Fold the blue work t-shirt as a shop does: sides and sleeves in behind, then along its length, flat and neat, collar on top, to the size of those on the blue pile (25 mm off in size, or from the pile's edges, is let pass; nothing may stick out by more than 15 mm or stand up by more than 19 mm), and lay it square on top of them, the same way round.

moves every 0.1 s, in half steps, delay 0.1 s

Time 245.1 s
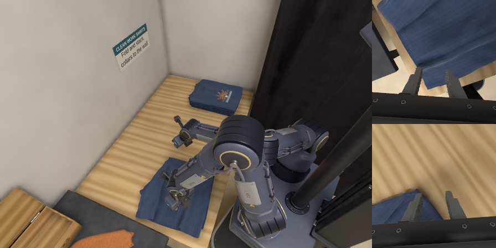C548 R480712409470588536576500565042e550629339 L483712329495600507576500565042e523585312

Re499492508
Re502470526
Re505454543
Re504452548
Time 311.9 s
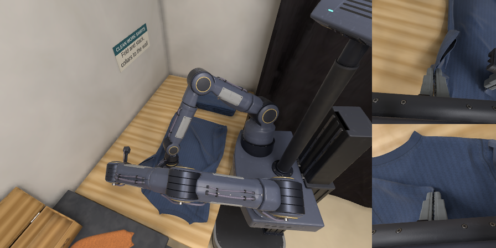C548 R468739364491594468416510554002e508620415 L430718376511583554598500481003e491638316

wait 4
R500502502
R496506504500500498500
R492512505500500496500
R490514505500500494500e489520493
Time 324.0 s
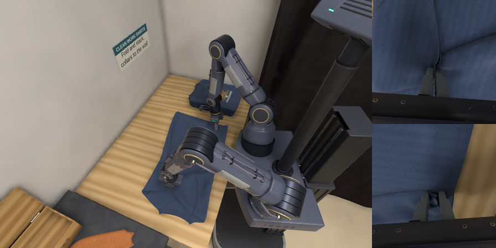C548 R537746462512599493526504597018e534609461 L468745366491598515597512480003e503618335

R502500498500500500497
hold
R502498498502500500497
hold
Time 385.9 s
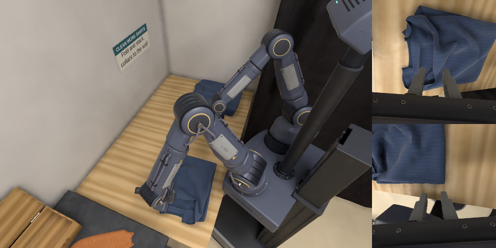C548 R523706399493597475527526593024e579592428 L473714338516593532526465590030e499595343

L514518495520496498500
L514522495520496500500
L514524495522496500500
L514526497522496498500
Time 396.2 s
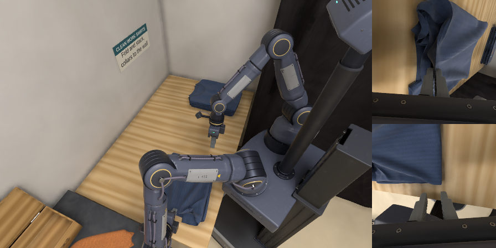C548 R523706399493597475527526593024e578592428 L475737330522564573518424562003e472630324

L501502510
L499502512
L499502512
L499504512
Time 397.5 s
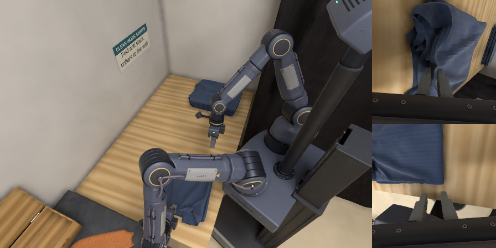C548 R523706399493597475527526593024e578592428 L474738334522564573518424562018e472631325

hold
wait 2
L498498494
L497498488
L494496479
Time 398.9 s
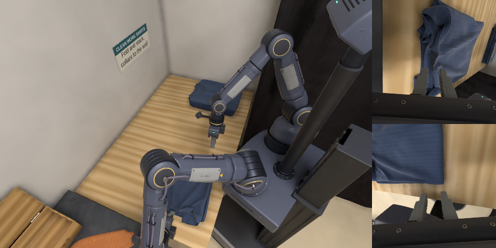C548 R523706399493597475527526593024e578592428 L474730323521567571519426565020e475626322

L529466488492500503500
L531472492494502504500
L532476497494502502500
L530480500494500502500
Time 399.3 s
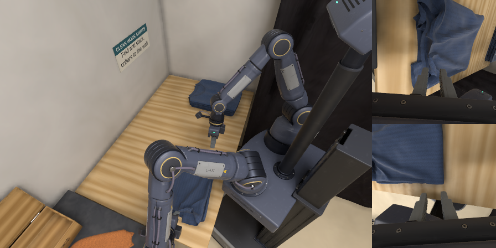C548 R523706399493597475527526593024e579592428 L479725321520571567520430568020e479618324

L528484500494500502500
L524488502
L518492501498500500500
L512494501498500500500
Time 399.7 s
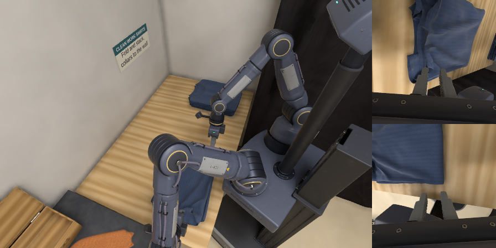C548 R523706399493597475527526593024e579592428 L484721321519574565521433571020e483612325

hold
hold
hold
L506502504498500502480
L511504513496500502500
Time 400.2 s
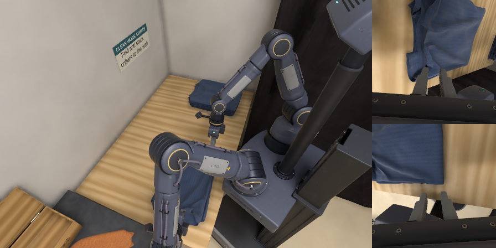C548 R523706399493597475527526593024e579592428 L485721321519574564521433571020e484611325

L513506517494500504500
L515506517492500503500
L515508519492500503500
L513508519492500503500
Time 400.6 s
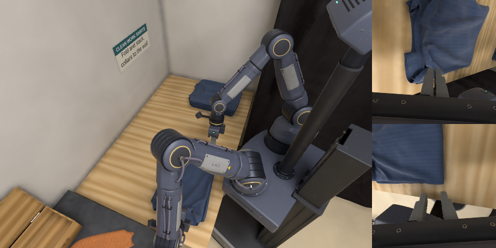C548 R523706399493597475527526593024e579592428 L487722324518577561522436574002e485609327

L513510519490500503500
L517510519490500501500
L518512522490500501500
L516514521490500503500
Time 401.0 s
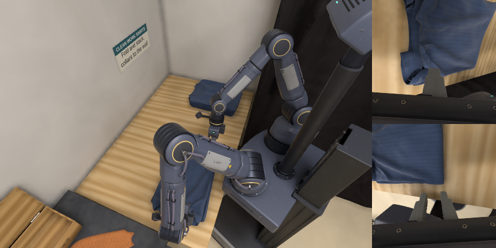C548 R523706399493597475527526593024e578592428 L490725328516582555523442578000e487606329

L516514523490500505500
L516514523490500505500
L518516526490500503500
L518520528488500503500e498500520
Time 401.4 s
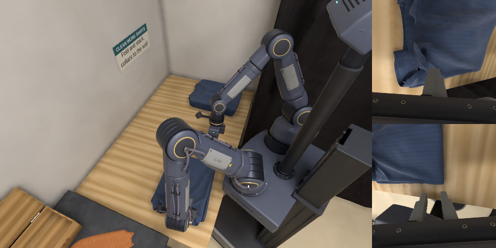C548 R523706399493597475527526593024e578592428 L493728333514586549524449582000e489604331

L518522526488500503500
L516524521488500503500
L511528511490500503500
L506532500492500503500
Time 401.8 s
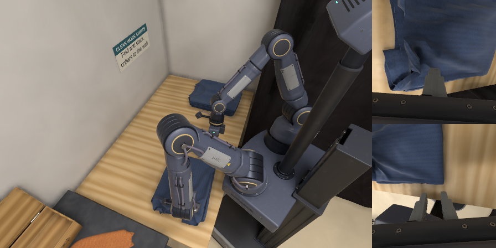C548 R523706399493597475527526593024e579592428 L496733338513590542525457587000e488604335

L503532490492500503500
L501528486494500504500
L496518478
L492510469
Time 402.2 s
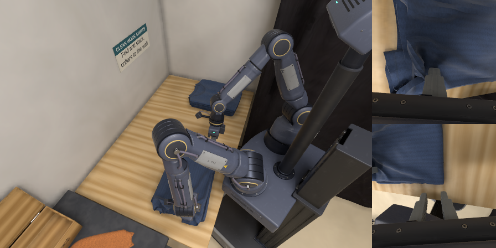C548 R523706399493597475527526593024e579592428 L496739337511592536526462589000e484609334

L489504463
L489502459
L489502459
L491502461
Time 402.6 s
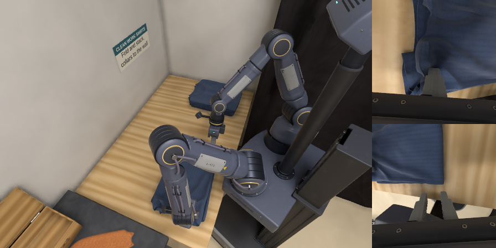C548 R523706399493597475527526593024e579592428 L494741331511593536526462589000e482612331

L491502461
L491502461e488516497
L491500465e490512497
L489496467
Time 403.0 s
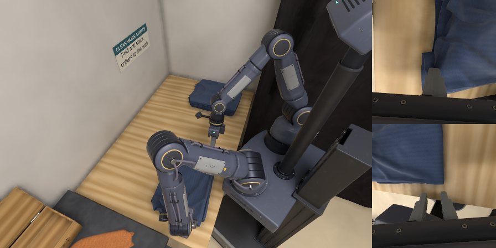C548 R523706399493597475527526593024e579592428 L491742322511593536526462589000e480615329

L489488467
L490480469
L494476479
L497474492
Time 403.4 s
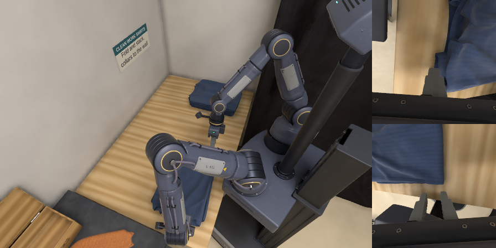C548 R523706399493597475527526593024e579592428 L489740315511593536526462589000e480615328

L498474498
L500474502
L498472504
L498472504
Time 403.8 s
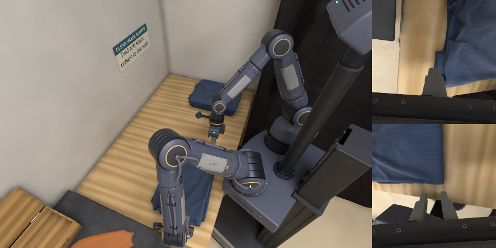C548 R523706399493597475527526593024e579592428 L488736314510593536526462589000e483611329

L496472506
L496472506
L495472508
L495472508
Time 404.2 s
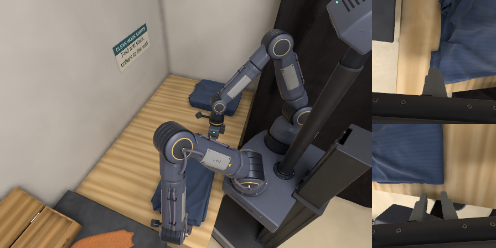C548 R523706399493597475527526593024e578592428 L486729315510593536526463589000e487606331

L496474506
L496476506
L498484504
hold
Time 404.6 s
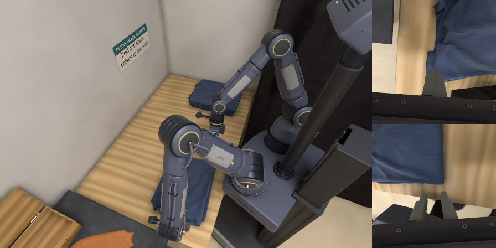C548 R523706399493597475527526593024e578592428 L485725316510593536526462589000e491602332

hold
hold
B502504496
B506515486
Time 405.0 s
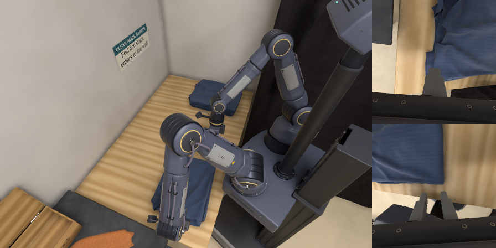C548 R523706399493597475527526593024e578592428 L485723317510593536526462589000e492601332

B513530473
B518542462
B522548455
B521547455
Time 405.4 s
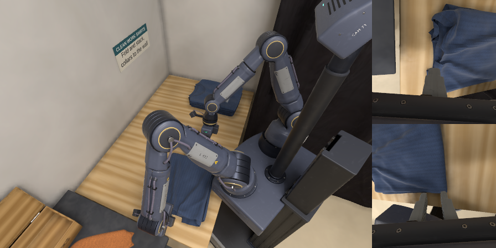C548 R515706399491597475534526590024e572592425 L471723320513593535532462587000e479601335

B518539463
B511526475
B505511489
hold
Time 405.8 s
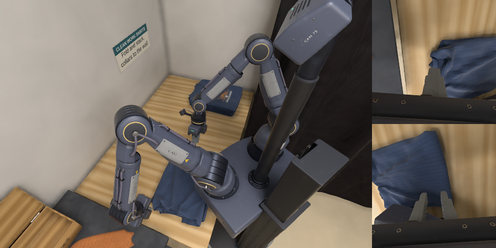C548 R501706402489597477544526586024e562592421 L448724328517593534542462583000e460601342

hold
hold
hold
hold
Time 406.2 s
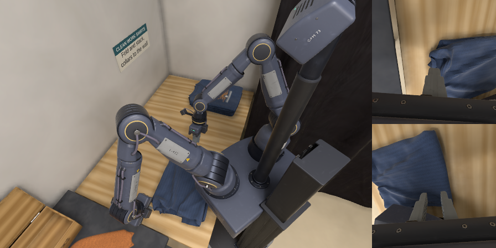C548 R502706402488597477544526586024e561592421 L449723328517593534542462583000e459601342

hold
R504498500500500500528 L504498500500502500540
R504502498 L502498506500508500540
R504504498500498498500 L501496514502516500540
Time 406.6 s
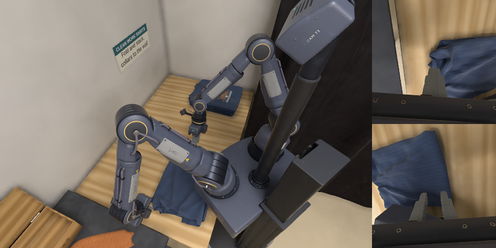C548 R501706402489597477544526586024e561592421 L449723328517593533542462582000e459601342

R506508496500496496500 L503494518502520502540
R508508497498496494500 L502494520502522502540
R510510495499496492500 L502496520502522502537
R510514497499496492500 L502496520504524500500
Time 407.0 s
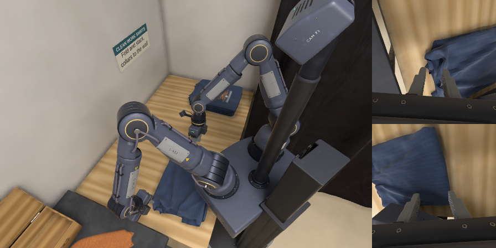C548 R502708402492597476543525587052e559593421 L449723332521592532553462576029e460600344

R510516495499494490500 L504496522504524500500
R512516495499494488500 L504494524504526500500
R514518495499494488500 L504494524502526502500
R514520495499494488500 L504496522502526502500
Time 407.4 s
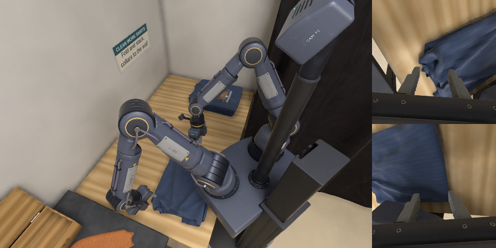C548 R504711401501597475541522588052e555595421 L449722337527592530567460563051e460600345

R515520493499492488500 L506496525502526502500
R515520493499492486500 L506496525504528500500
R517522493497492486500 L506496527504528500500
R517524493497492486500 L506498527504530500500
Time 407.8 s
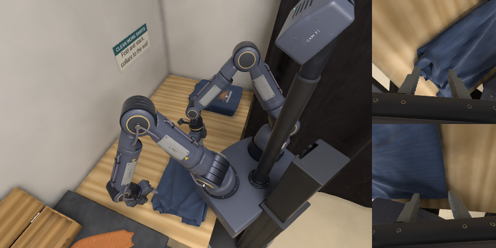C548 R507716400512596475538519590052e550599421 L449722342531591526578460548051e462599348

R517524493499492486500 L508496529504530502500e504498520
R515522493499492486500 L508496529504532502500
R516522495499492486500 L508496527502532502500
R516522495497492486500 L510498529502532502500
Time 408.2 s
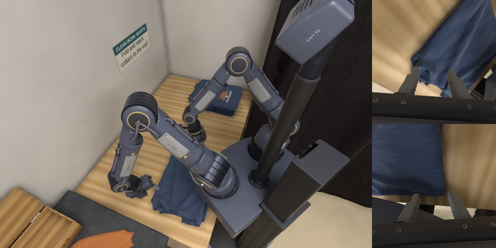C548 R509721398524594474535516592052e544603421 L450721348535591520587460528051e463598351

R514520495497492486500 L510498529504532502500
R513518493499492488500 L512498529504532500500
R512518495499494488500 L510498529504532500500
R514518495499494488500 L512498529504534502500
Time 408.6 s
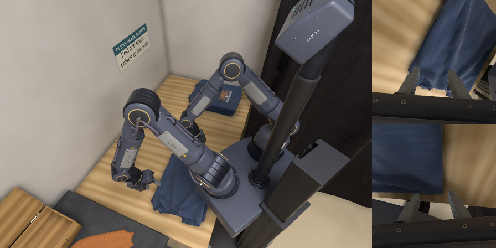C548 R512725397533591475531515594052e538608420 L452721354538591515591460509051e464598354

R512516497499494490500 L512498529504534502500
R510512495499494492500 L516496529504534502500
R508510497498496494500 L516498529504534500500
R510510497500496494500 L516498531504536500500
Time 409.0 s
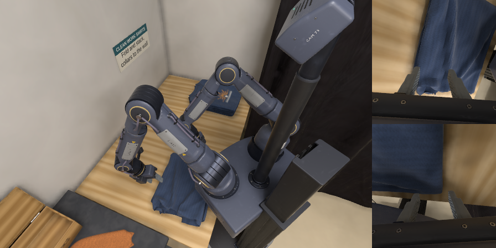C548 R514729396542588476528513595052e534613420 L454721361540591507591462483051e466597357

R506508498500498494500 L516498531504536502500
R504504498500498496500 L518498530504534502500
R504502498 L520498530506532498500e506502521
R504500498 L522498532509532493500e500506520
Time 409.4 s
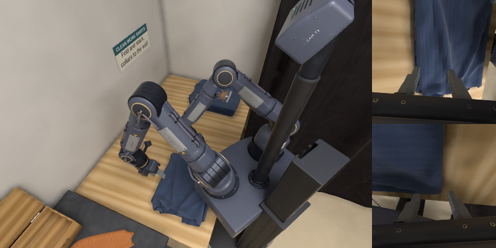C548 R515730396545586477527512596052e532615419 L457721367540592499584463459051e467597360

L522500532511532491500e495510516
L522500532513530489500e491512513
L524500532513530487500
L524502532513528487500
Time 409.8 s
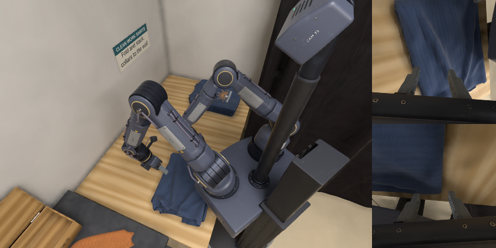C548 R515730396545586477527512596052e532615419 L461721374546589496569462439051e467598364

L524504532513528489500
L524504530513528489500
L524504530513528489500
L524504530513528489500
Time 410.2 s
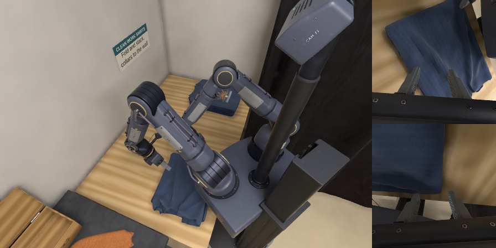C548 R515730396545586477527512596052e532615419 L465722380552585494551463423051e464601367

L524506532511528489500
L524506530511526489500
L524506530511526489500
L524508528511526489500
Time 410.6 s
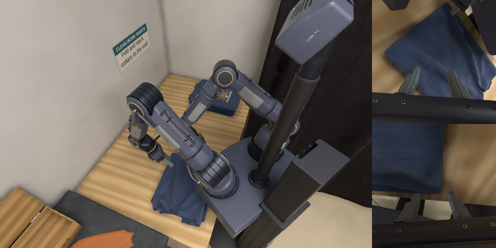C548 R515730396545586477527512596052e532615419 L469723386557581490534465413051e462605371

L524508528511526489500
L524508528511524491500
L524508526511524491500
L524508526511524491500
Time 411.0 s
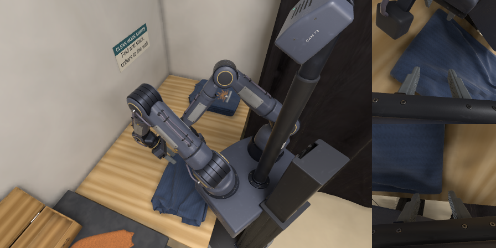C548 R515730396545586477527512596052e532615419 L474726393561577485512472405051e460609375

L522508524511522491500e498520526
L522506524509522491500
L522506524509522493500
L522508522509520493500
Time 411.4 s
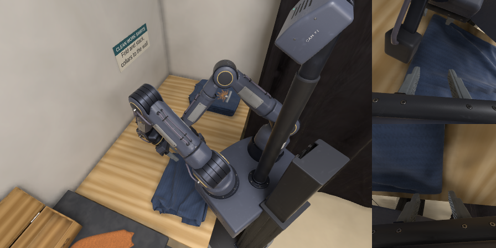C548 R515730396545586477527512596052e532615419 L478727398564574479494478403051e460613380

L522508522509518493500
L520508522509518493500
L520506520509518493500
L519506518507516493500
